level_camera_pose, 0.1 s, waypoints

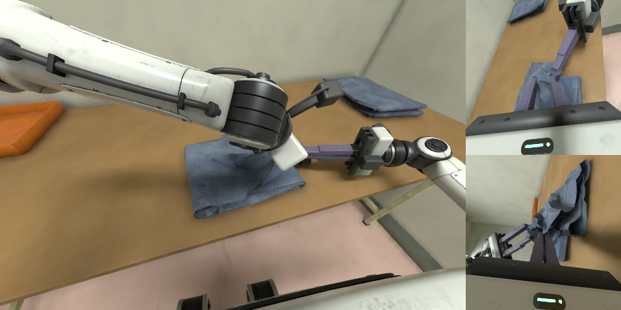R 200 305 304, -97 17 18, 17 98 -3, 3. L 132 263 302, 43 67 61, 50 38 -78, 34. Base. Head -10 46. Camera 1186, 0 72 69, 100 0 0
R550576326403517518517598497003 L533566325543567561550538422034 B500500500 E500500

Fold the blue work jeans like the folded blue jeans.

R551576327403518515518598497000 L532565324543567561550538422034 E501500
